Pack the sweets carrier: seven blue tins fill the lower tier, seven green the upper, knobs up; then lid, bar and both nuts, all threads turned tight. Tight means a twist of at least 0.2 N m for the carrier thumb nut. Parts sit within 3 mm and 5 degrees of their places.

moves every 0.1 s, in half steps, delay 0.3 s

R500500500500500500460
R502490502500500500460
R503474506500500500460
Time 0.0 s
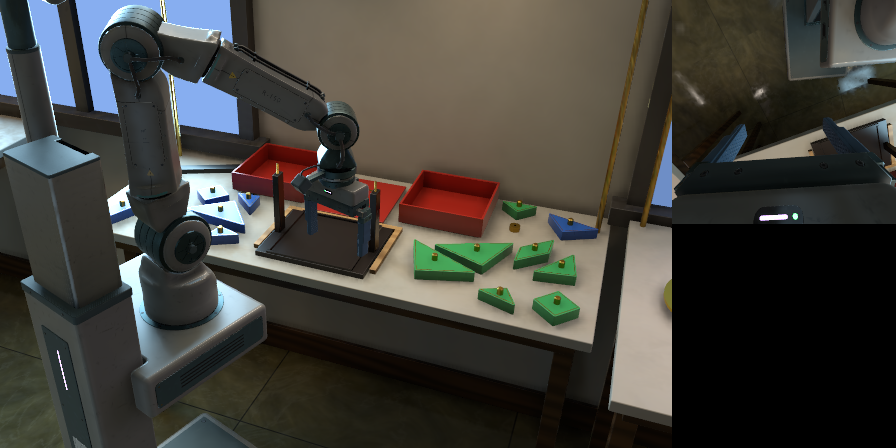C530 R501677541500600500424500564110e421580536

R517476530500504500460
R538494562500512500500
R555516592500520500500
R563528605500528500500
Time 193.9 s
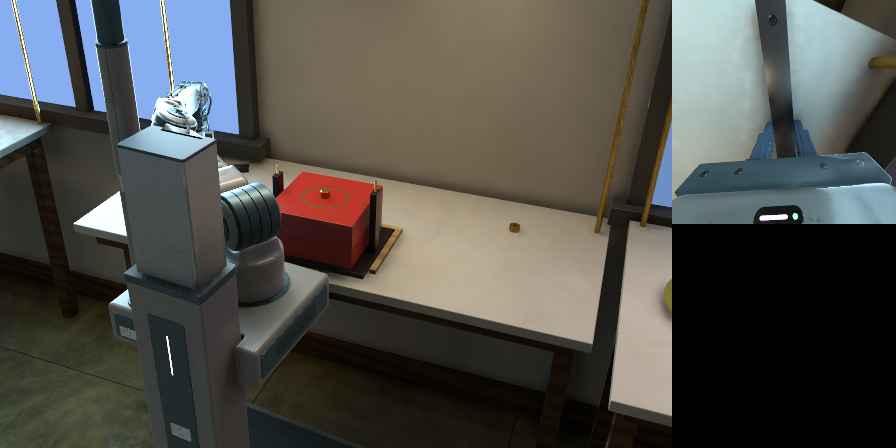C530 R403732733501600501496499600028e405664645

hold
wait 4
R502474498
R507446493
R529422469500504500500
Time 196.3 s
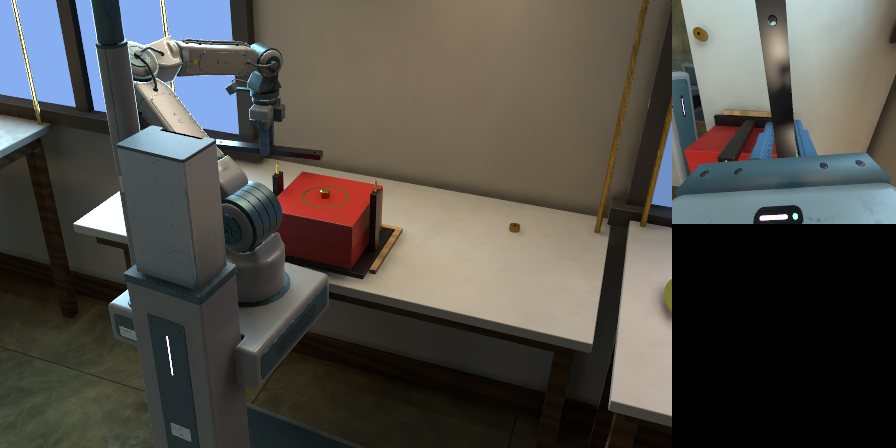C530 R461687669500600501525499597028e396616610

R591466403498510498500
R584484412498508500500
R572504427498506500500
R545522454498504498500
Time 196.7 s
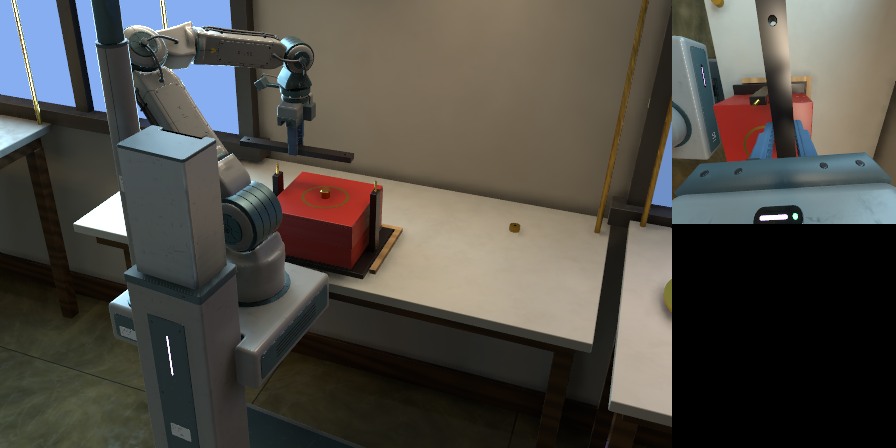C530 R480678647500600501534499594028e403606605

R520530480
R507520495
hold
R500500500
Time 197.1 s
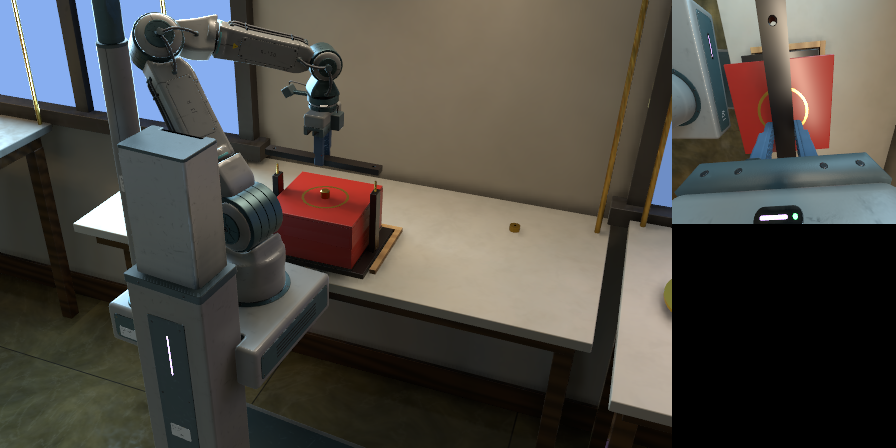C530 R494679632499600500538500593028e412601606

hold
hold
R502502498500502500500
R502506498500502498500
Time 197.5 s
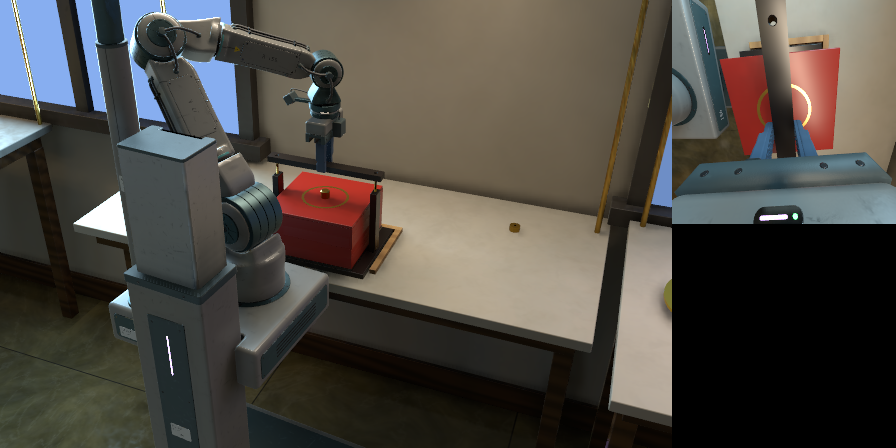C530 R494681631500600500538500592028e413601607

R502510500
R500510500
R500512500
R500512500
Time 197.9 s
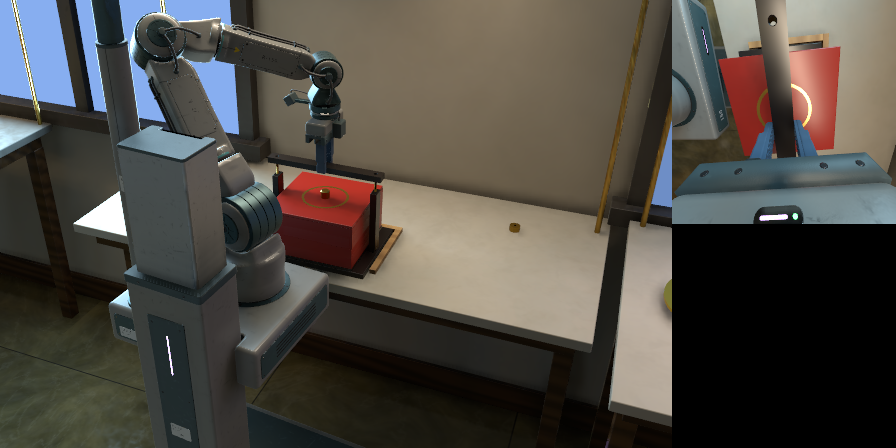C530 R495682631501600500539500592028e412601607

R500510500
R500510500
R500510500
R500510500
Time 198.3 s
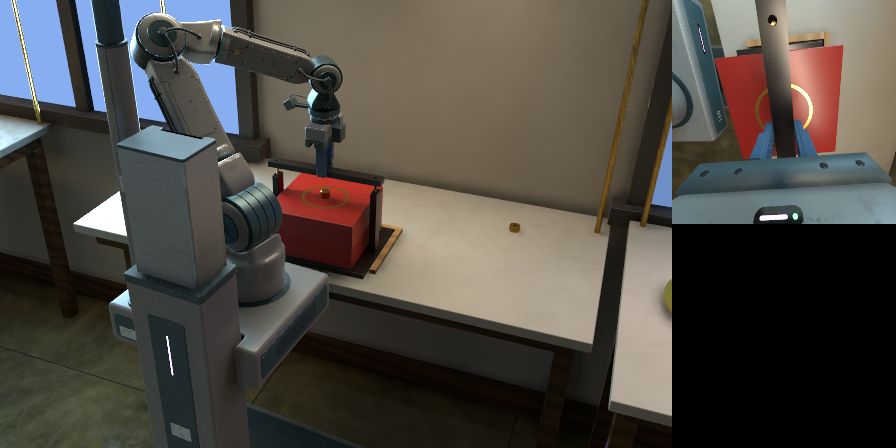C530 R495685631501600500539500592028e413601608

R500512500
R500512500
R500510500
R500510500
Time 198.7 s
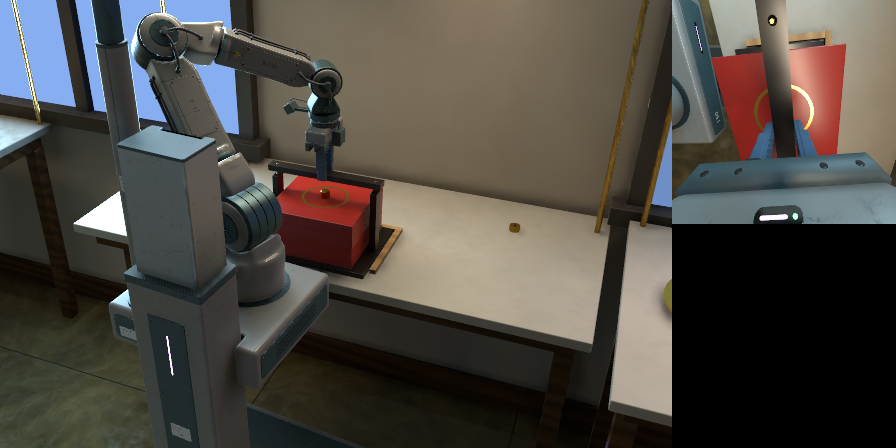C530 R495687631501600500539500592028e413602608

hold
hold
R500500500
hold
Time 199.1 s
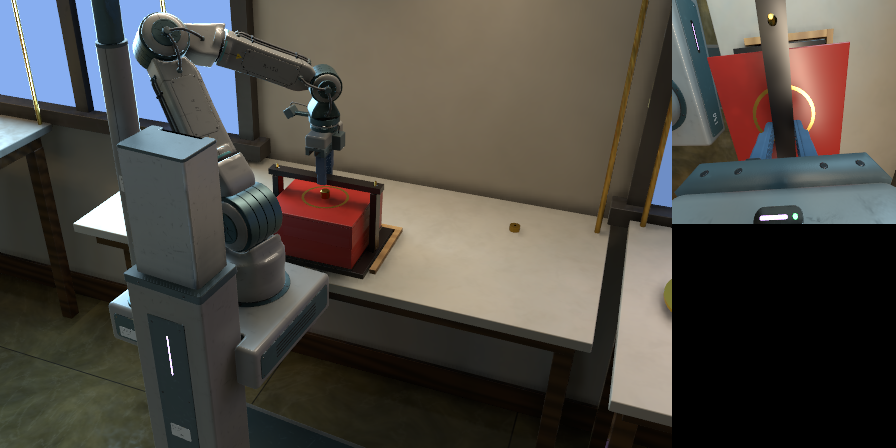C530 R495689631501600500539500592028e414602609

hold
hold
hold
hold
R500500500500500500514
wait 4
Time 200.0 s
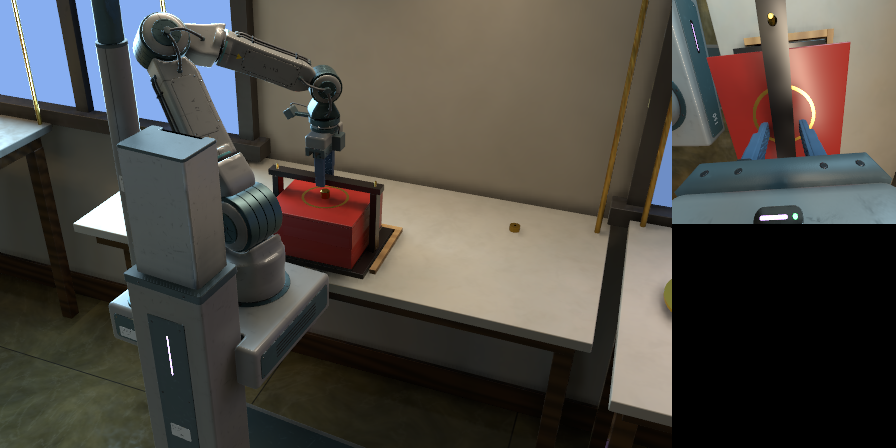C530 R495690631501600500539500592042e414602609

hold
R498476502
R493452509
R470444533
R447452561
R425474585
R413496597
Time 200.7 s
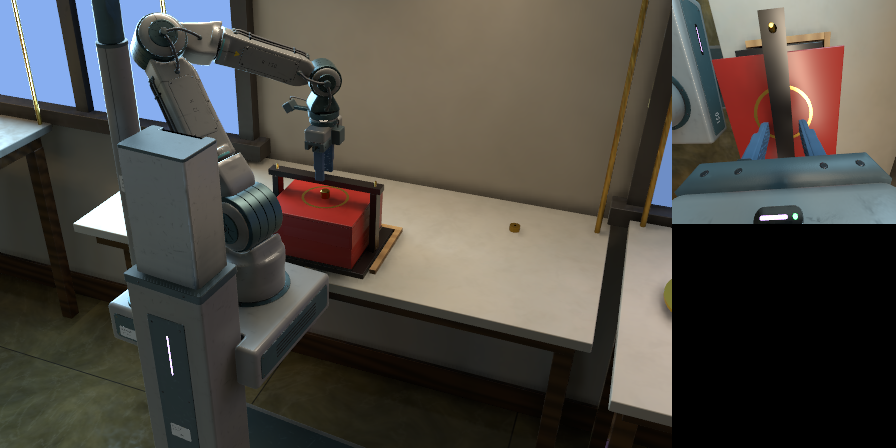C530 R494684632501600500539499592042e412602607

R411512603
R411520603
R415526596502500502500e471542523
R424532587e475542526
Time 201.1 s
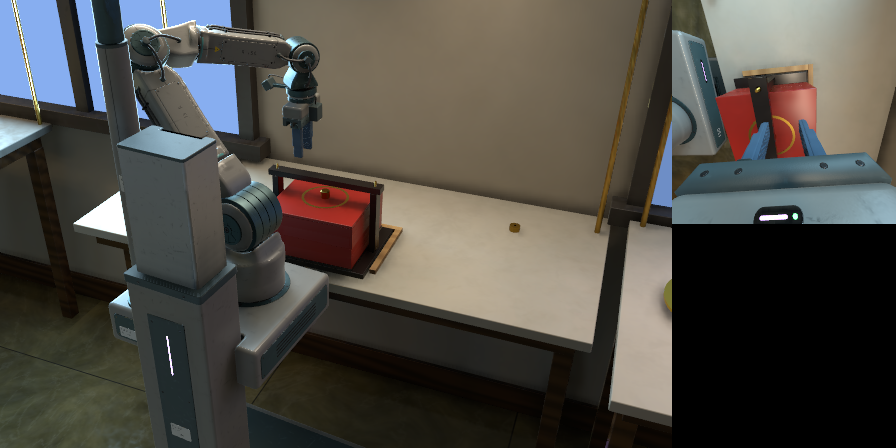C530 R479678649501600500539500592042e402608606

R447534561e484532520
R472530535
R488518515
hold
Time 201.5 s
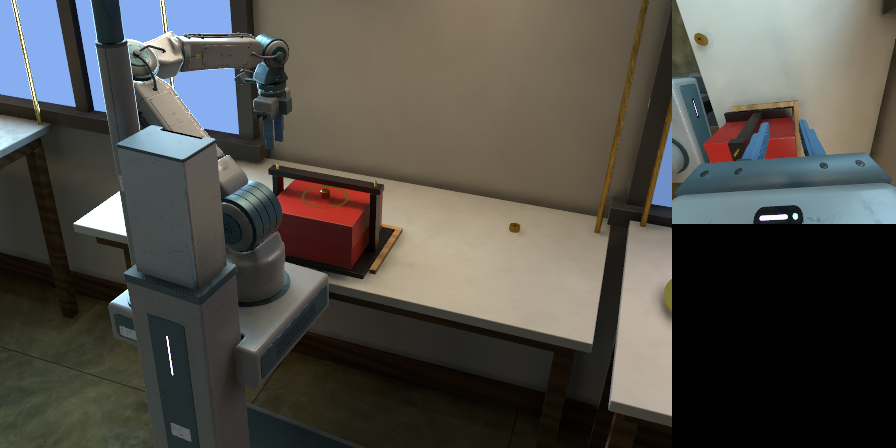C530 R462683670501600500539500592042e396617611

hold
hold
hold
B499500503
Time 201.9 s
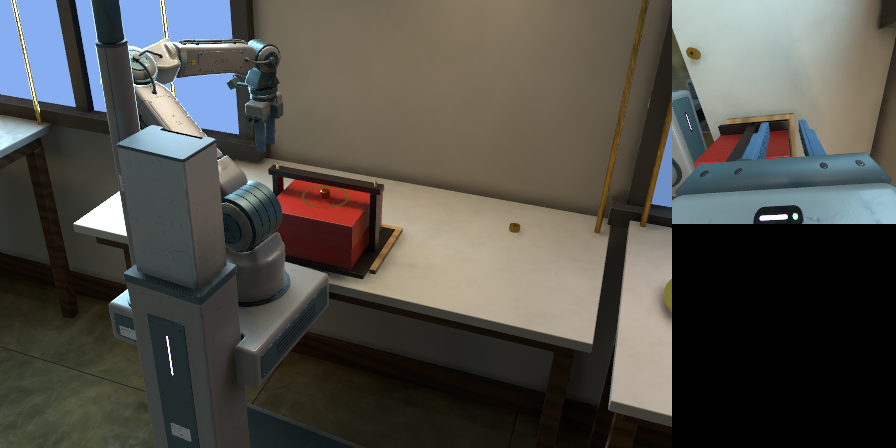C530 R458687675501600500539499592042e394620613

B498500510
B496500518
B495500526
B494500532
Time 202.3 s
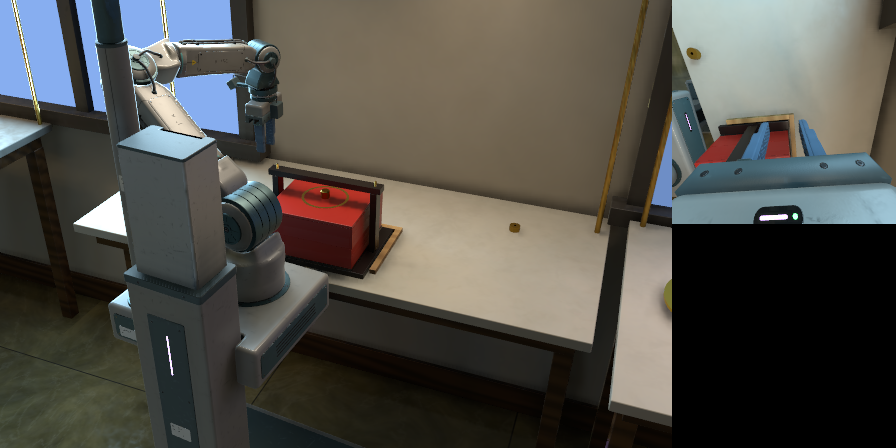C530 R457687674501600501539499592042e394620612

B492500539
R498500500 B490500544
B489499550
B489499556
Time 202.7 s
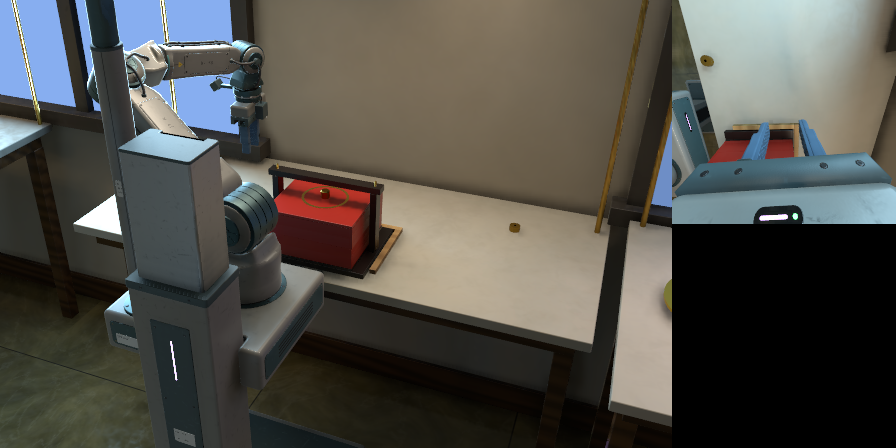C530 R446687673501600501531499595042e389620607

B488499561
B486499565
B485499570
B484499574
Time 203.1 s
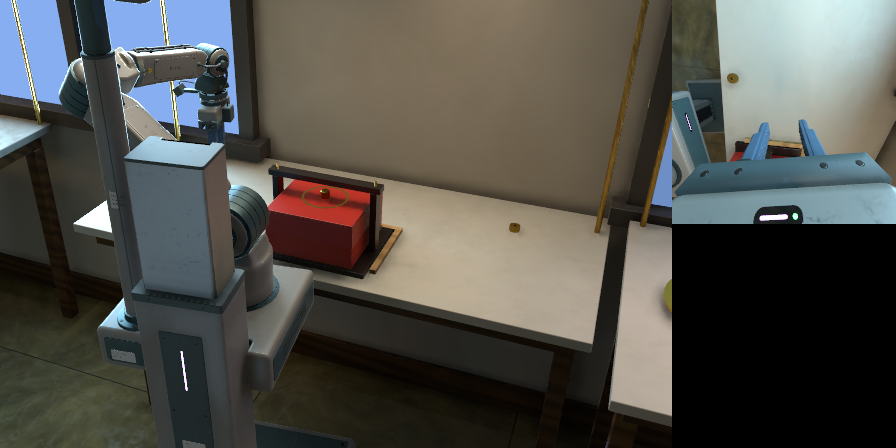C530 R425687666500600501516499599042e380620593

B484499578
B483499580
B483498583
B482498584
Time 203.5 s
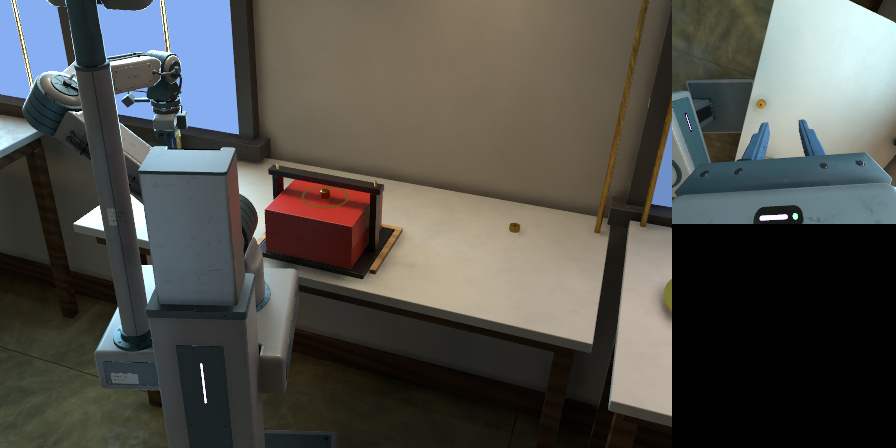C530 R399687652500600501494499600042e371620572

B482498585
R500500498 B482498584
B482498585
B482498583
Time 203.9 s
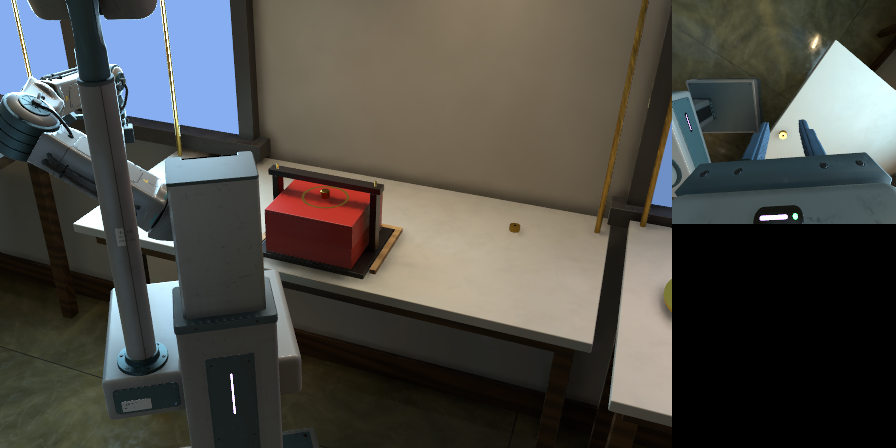C530 R373687630500600501470499595042e365620545

R500498500 B483498581
B483498579
B484498577
B484498574
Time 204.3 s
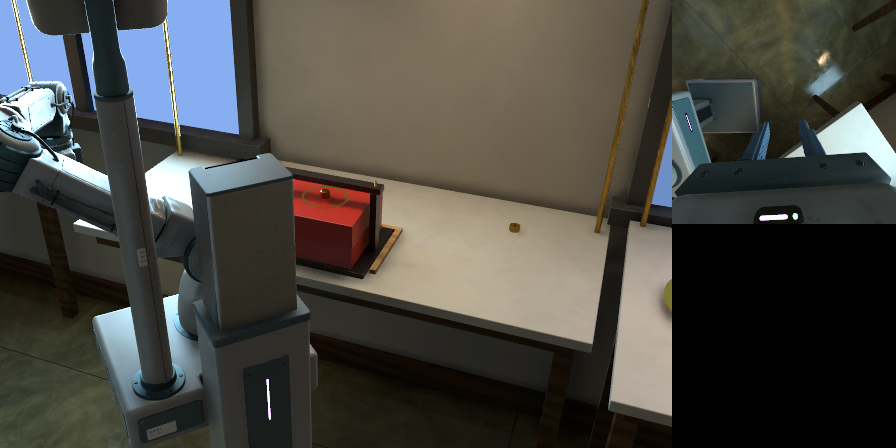C530 R353687600500600501447499585042e367620516

B485498570
R502500502 B486499565
B487499560
B488499556
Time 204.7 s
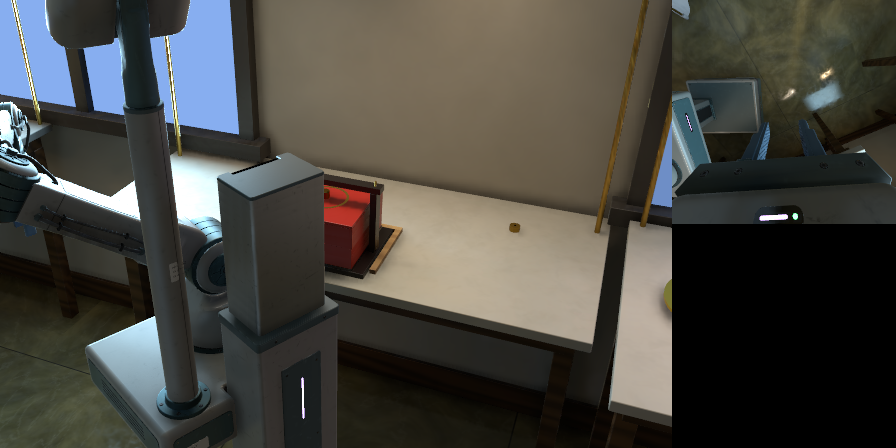C530 R342687570500600501428499570042e375620491

B490499552
B491499546
B492499539
B493499532
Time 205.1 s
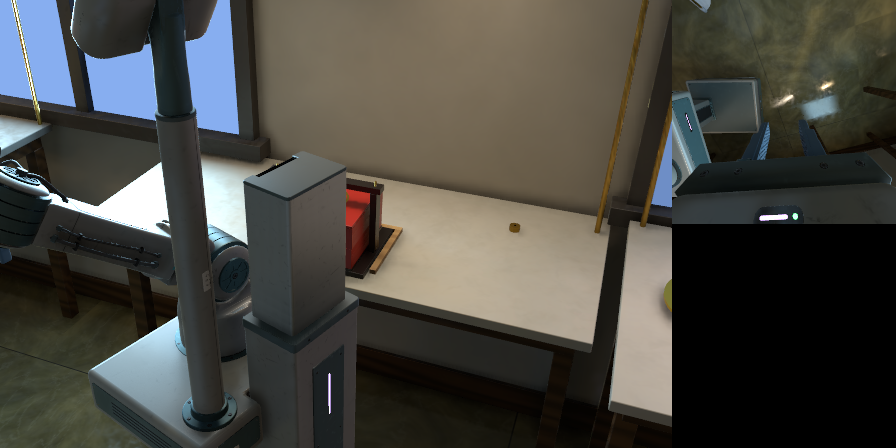C530 R338687545499600501417499556042e386620473

R500500502 B495499526
B496499520
R500500502 B498499513
R500500502 B499499506
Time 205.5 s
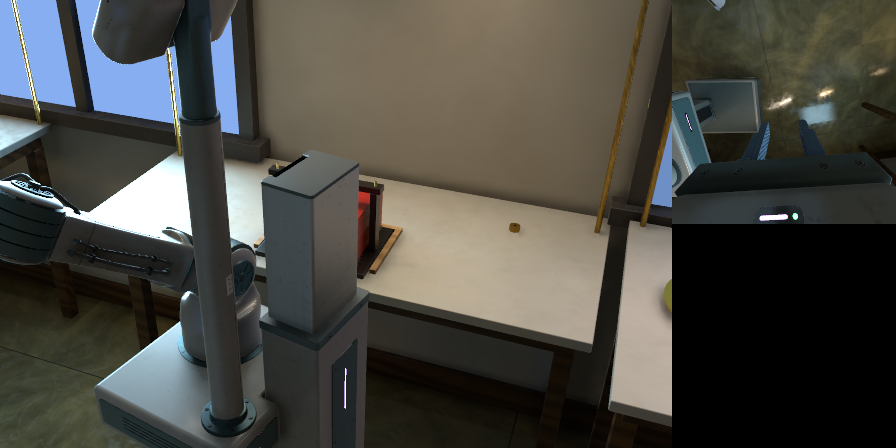C530 R338687530499600501411499546042e394620462

B494499501
B482499500
B468499498
B457500494
